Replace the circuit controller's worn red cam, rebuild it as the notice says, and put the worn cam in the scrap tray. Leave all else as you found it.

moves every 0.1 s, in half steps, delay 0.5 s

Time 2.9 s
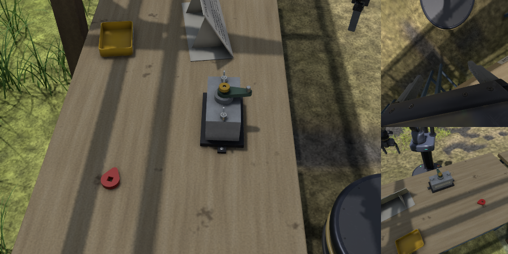C549 R624706535500600499456499410110e671602482

hold
R500494500
R500480500e500482500
R502464499e500464500
R502452499e502456499
R502450499e503456496
R500456500e502458499
R500464500e499460503
R500478500e496468505
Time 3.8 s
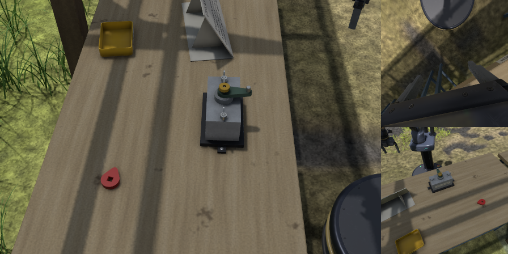C549 R624701535500600499456499410110e671598481

R502494499
hold
hold
hold
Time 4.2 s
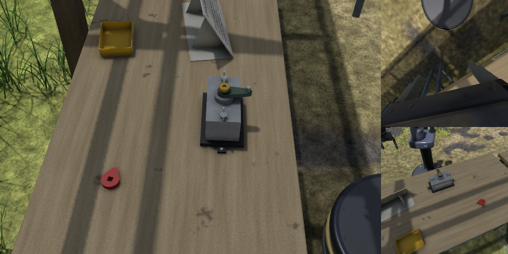C549 R624691535500600499456499410110e671589481

hold
B503500502
B510499507
B521498515
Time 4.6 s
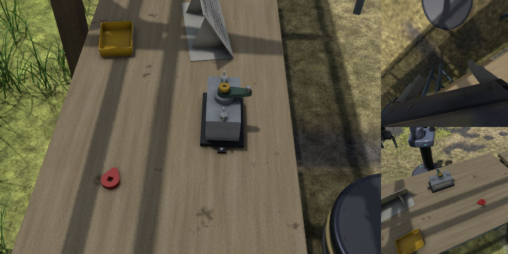C549 R624691535500600499456499410110e671587482

B533497523
B543496530
B551495536
B558495541
B561496543
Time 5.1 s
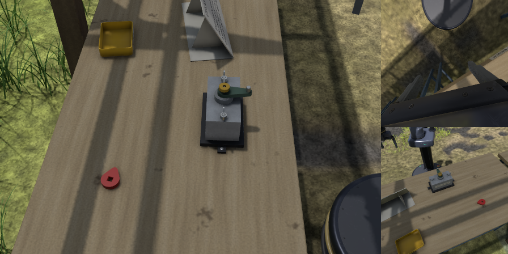C549 R621691535500600499458499409110e667587483

B565496546
B565495546
B563495545
B560495543
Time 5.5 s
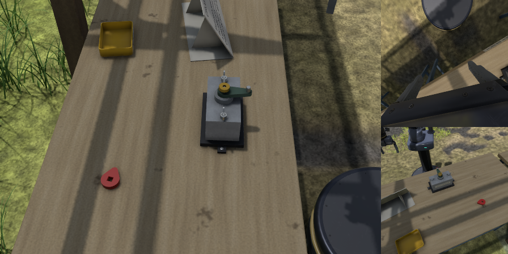C549 R596691537500600499467499406110e645587490

B554496538
B546496533
B535497526
B525498518
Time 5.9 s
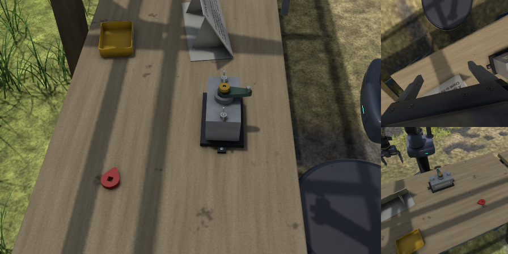C549 R560691535500600499480499402110e615587495

B516499511
hold
hold
hold
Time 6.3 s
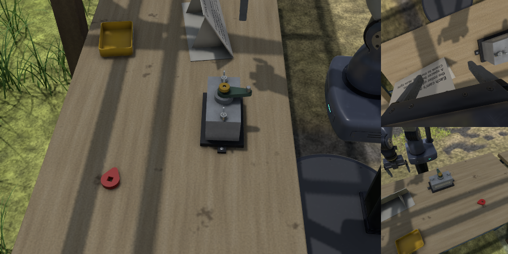C549 R532691529501600499491499400110e594587496

hold
hold
hold
hold
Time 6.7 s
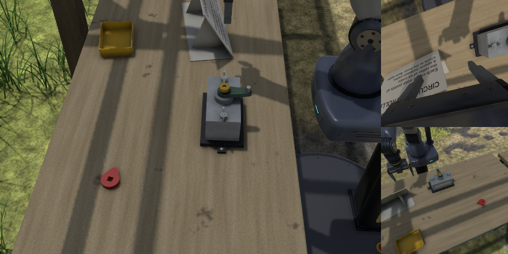C549 R525691527501600499494499400110e589587495

R502480496500504500500
R501462490502512500500
R500454466502538500500
R498460440500568500460
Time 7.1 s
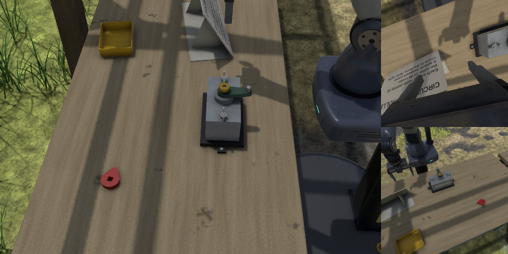C549 R525691527501600499494499400110e589587495

R498480422500588502460
R496500408498604502460
R496514406498608502460
R496520408498606500460
R496520410498604500465
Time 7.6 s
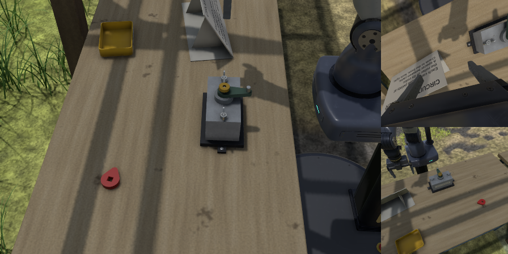C549 R525683522501600500473500404110e594585491

R496520408498606502500
R496520408498604502500
R497518412498602500500
R497518412498604500500
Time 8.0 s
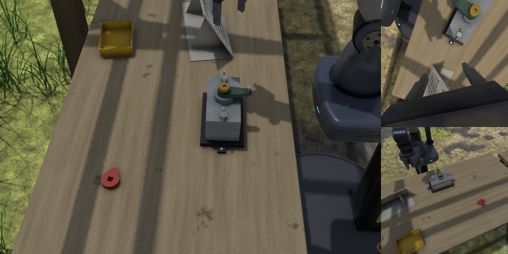C549 R524684502500600500414500449074e597584486

R496520410498606502500
R498516426498586502500
R499510452498558500500
R499504476498532500500
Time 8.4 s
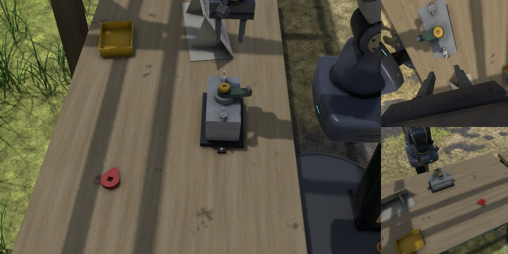C549 R524688482500600500403500524044e595585481

hold
hold
R500500502500500500500
hold
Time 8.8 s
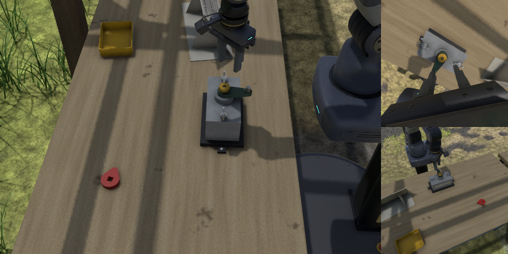C549 R523692465500600500441500580044e591586477

R500502502
R497514506
R493530509
R491548509
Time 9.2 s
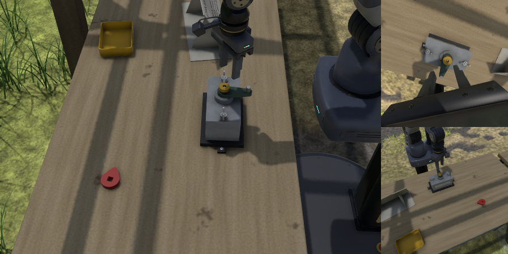C549 R523692463500600500448500586044e591586477

R493562507
R496560504
R500548502
R500530502
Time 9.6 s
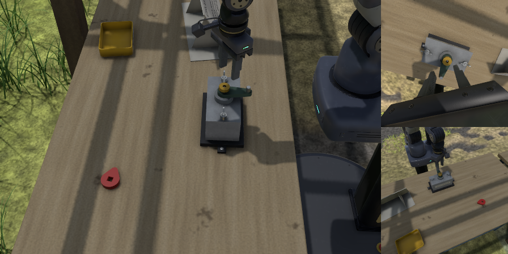C549 R522695463500600500448500586044e588587476

R502516502
hold
hold
R500498502500500500460
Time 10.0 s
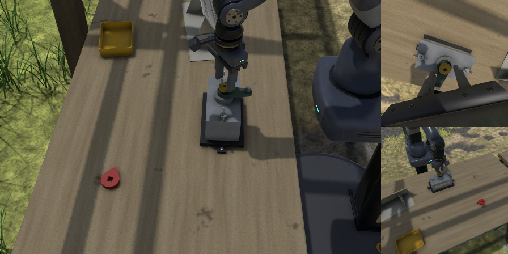C549 R521708464500600500448500586044e580590475

R500498502500500500460
R502500500500500500462
R502500500
hold
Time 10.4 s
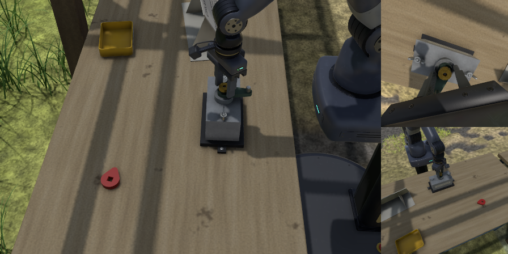C549 R521711465500600500448500586044e578591475

hold
R502500500500476500500
R502500500500448500500
R502500500500418500500
